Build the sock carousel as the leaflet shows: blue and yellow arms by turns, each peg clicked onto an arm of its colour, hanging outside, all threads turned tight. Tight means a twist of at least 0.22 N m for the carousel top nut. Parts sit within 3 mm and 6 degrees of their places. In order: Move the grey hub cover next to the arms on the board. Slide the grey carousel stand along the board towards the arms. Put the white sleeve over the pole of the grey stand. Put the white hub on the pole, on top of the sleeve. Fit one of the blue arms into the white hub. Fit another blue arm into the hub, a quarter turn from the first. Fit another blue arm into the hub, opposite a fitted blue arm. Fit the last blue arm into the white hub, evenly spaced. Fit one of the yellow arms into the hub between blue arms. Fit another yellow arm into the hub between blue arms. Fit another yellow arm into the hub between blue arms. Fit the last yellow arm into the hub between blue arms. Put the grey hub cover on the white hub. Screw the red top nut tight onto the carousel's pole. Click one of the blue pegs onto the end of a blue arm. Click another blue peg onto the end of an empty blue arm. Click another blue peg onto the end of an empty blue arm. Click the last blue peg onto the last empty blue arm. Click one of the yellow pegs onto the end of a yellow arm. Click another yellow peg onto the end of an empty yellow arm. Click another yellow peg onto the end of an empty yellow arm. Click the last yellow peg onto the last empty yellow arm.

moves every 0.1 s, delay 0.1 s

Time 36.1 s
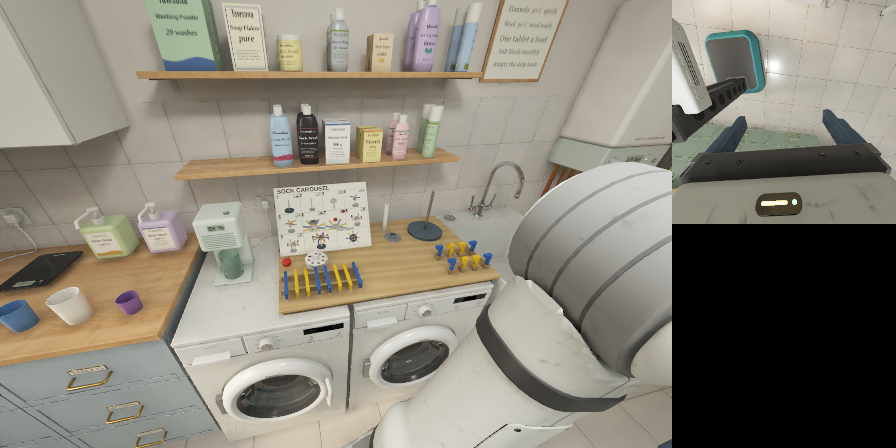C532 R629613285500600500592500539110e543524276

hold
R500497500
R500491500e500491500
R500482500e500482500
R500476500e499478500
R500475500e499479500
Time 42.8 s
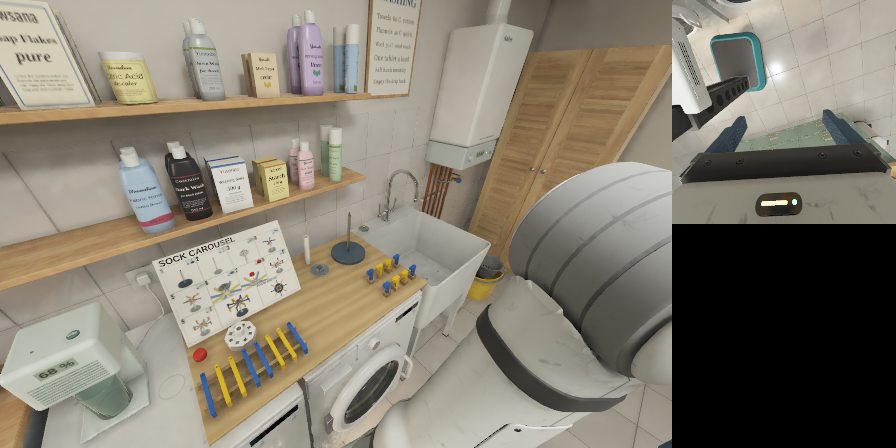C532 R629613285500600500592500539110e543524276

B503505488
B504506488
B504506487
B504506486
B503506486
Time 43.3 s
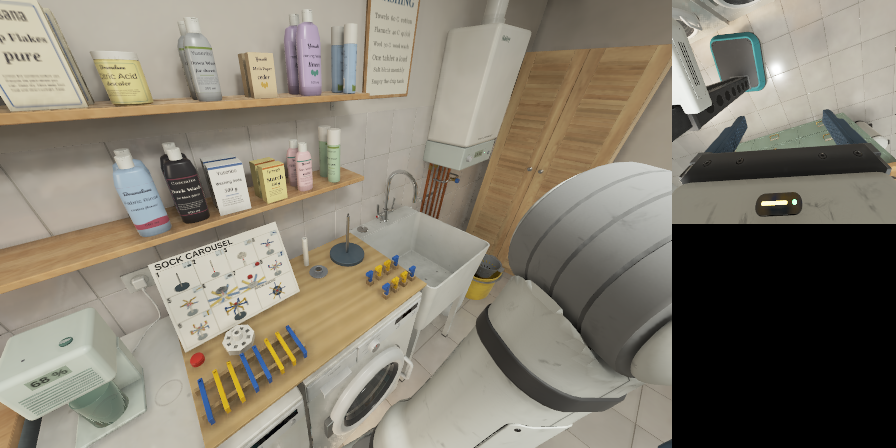C532 R629613285500600500592500539110e543524275

B503506486
B502506488
B501506488
B501506491
B499500501
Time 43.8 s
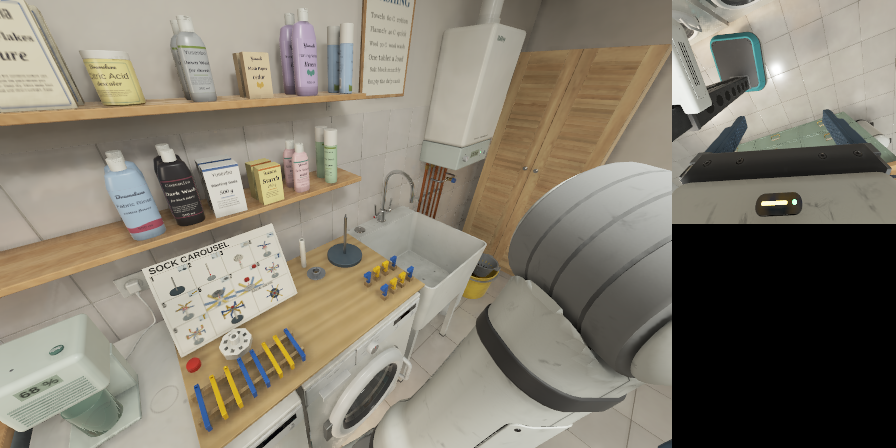C532 R629613285500600500592500539110e543524276

B493499507
B488499513
hold
hold
hold
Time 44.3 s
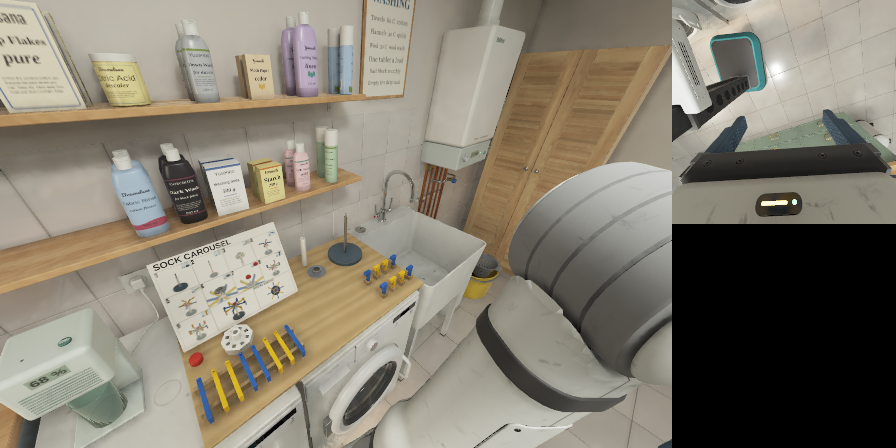C531 R629614285500600501592500539110e542524277

hold
hold
hold
hold
hold
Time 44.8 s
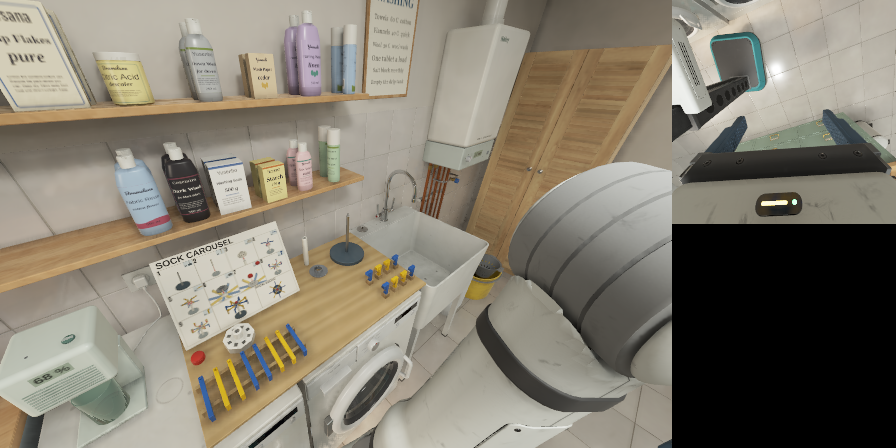C531 R629613285500600500592500539110e543524276

hold
B500500500
hold
hold
hold
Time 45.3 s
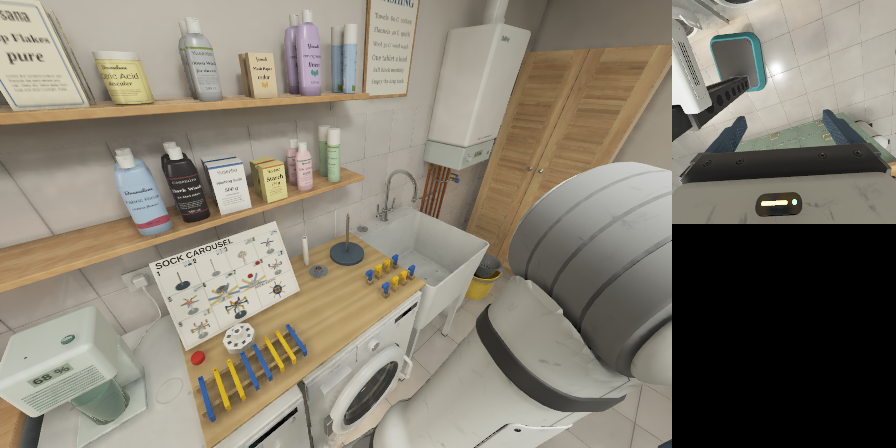C532 R629613285500600500592500539110e543524276

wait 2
B499500501
B497500503
B495500505
B495500506
B500500500
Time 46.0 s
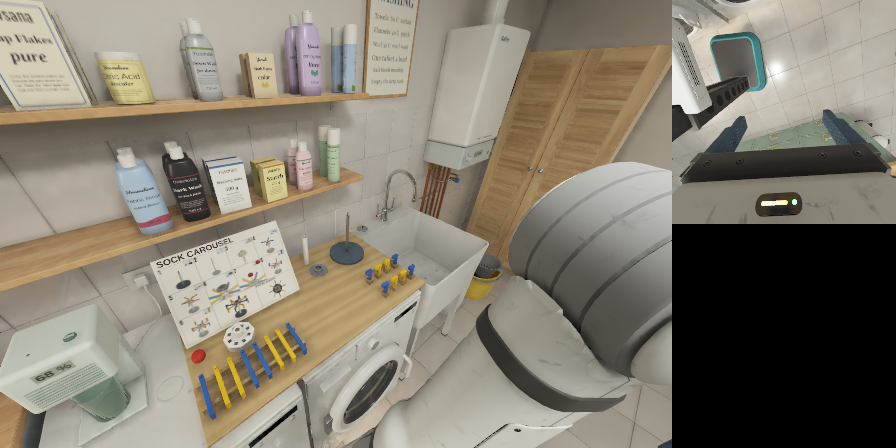C531 R629613285500600500592500539110e543524276

R495502507
R487505516
R479509524
R470512534501499500491
R462514544501498501500
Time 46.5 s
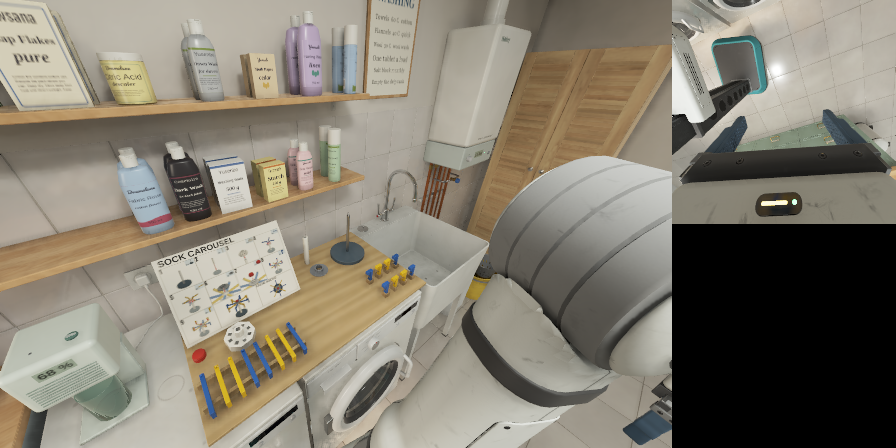C531 R622617293500600500592500539110e539523277

R459515548501498501483
R459516547502498500500
R459516547502498501494
R459515548502498501500
R459515549502499501494
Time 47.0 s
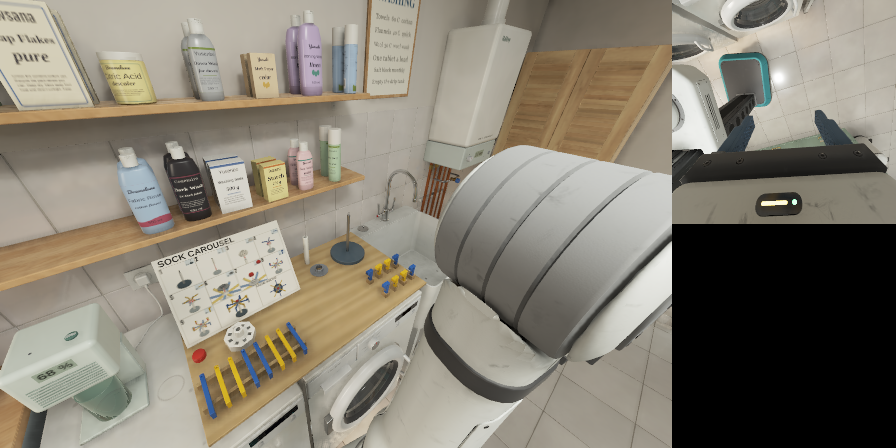C532 R600625318499600502591500542087e530522278

R458515548502499501500
R458515548502498501495
R458515548502497502500
R459515549503498502495
R459516549503498501500
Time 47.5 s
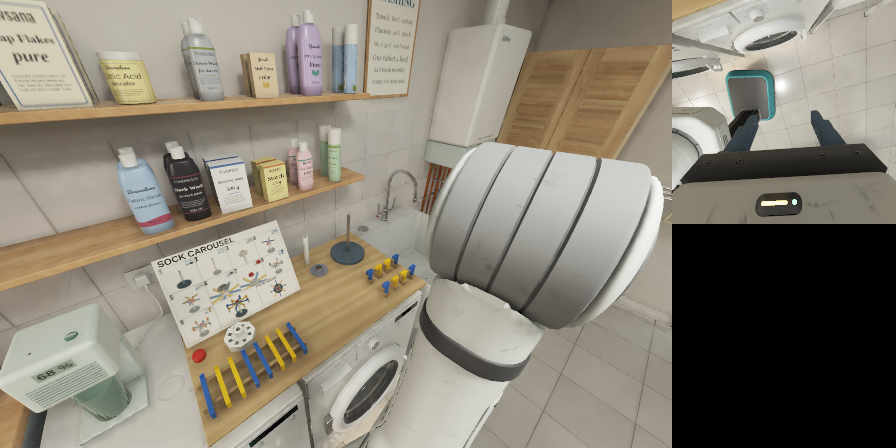C532 R578633344498600504589500546072e529522283

R458516548502498501496
R458515548502498502500
R459515549503498502495
R459516549503498501500
R458516549502497501497
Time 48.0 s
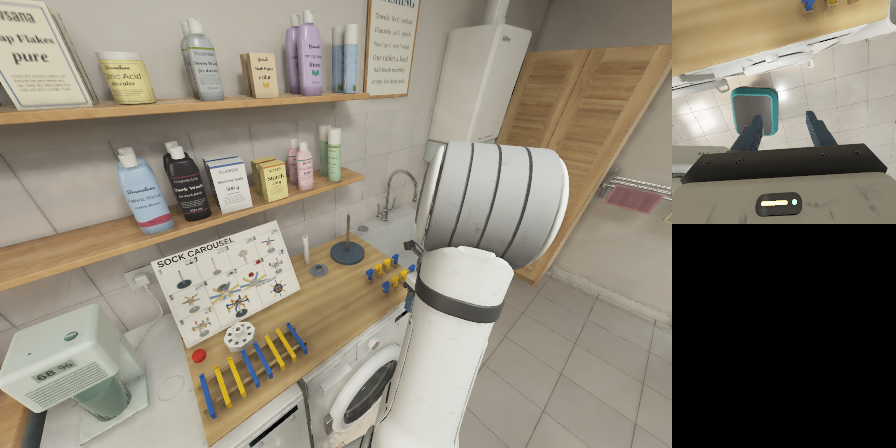C532 R556642369496600507587500549062e531524297

R458516549502497502500
R459517549502498502500
R459517548503498502500
R459517548503498502500
R459518548502498501500
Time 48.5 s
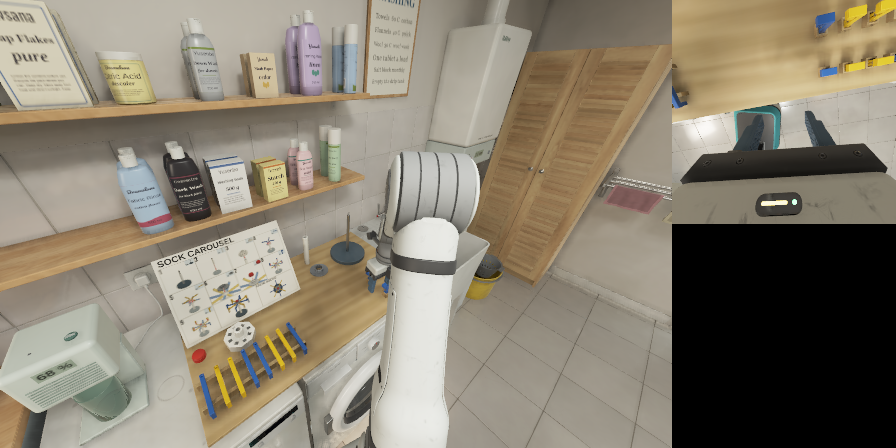C532 R533651395494599510585500553059e528532318

R459519549502498501500
R459519549503497502500
R460519548503497502500
R461520548502498502500
R460521548502498501500
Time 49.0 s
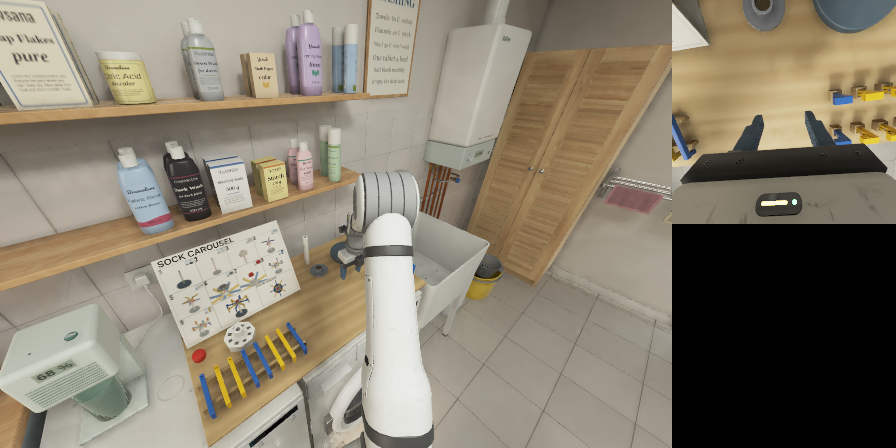C532 R511661421491599512583500556059e519545338

R460522548503498501500
R461523547503498502500
R463524545502498502500
R465525544502498501500
R471521537502498501500
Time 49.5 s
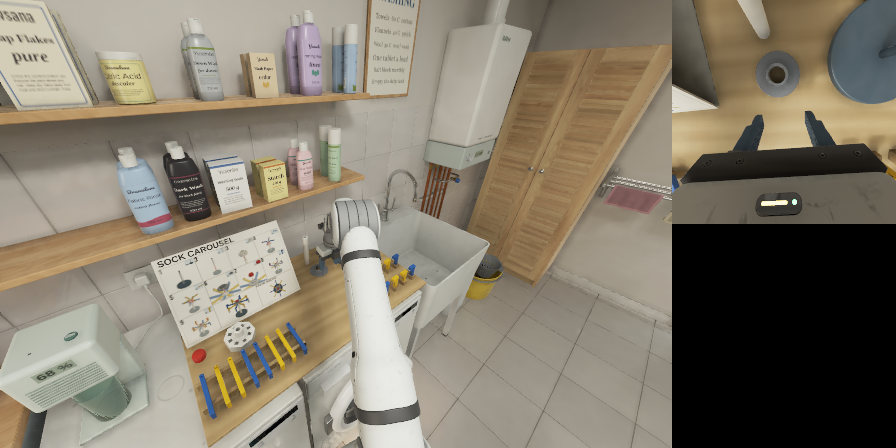C532 R490673446489598515581500559059e509566356

R479516526
R490509515502499501500
R496504506
hold
hold
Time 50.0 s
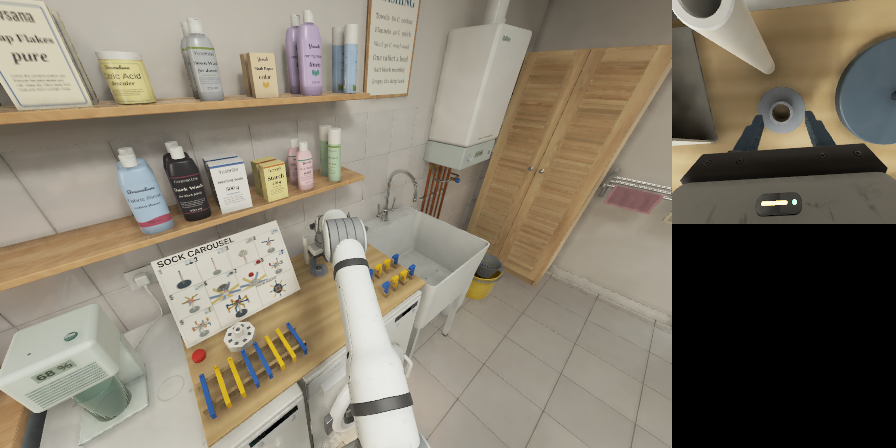C532 R482679455488598516579500561059e504581364

hold
hold
R498507500
R496515500
R496518500
R497516501
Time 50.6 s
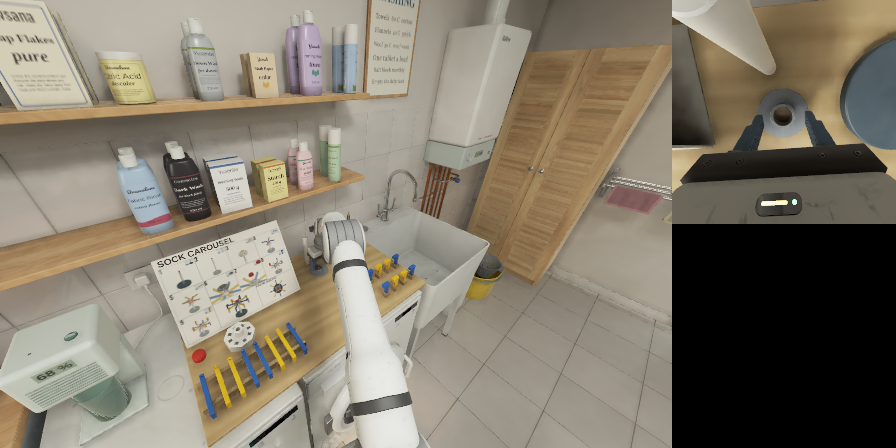C532 R481683456488598516579500561059e504583365

R499509501
hold
hold
R500500500500500500460
R500500500500500500460
R500500500500500500460
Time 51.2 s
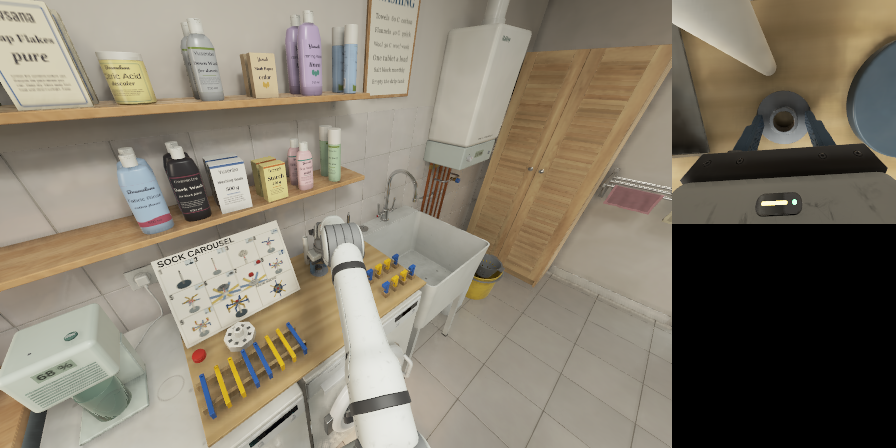C532 R480687456487598517579500561059e503586366

R500499500500500500460
R500500500500500500460
R500500499500500500460
hold
hold
